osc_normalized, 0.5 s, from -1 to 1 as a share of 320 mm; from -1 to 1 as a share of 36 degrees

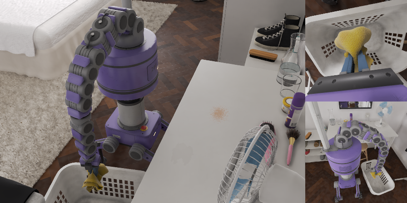R -33 -435 391, 1 1 -100, 98 20 1, 16. Base. Camera 663 -1220 1678, -30 71 -64, 93 36 -4

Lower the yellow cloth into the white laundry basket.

[-0.002, -0.001, -0.118, 0.000, 0.000, 0.000, 0.83, 0.000, 0.000, 0.000]
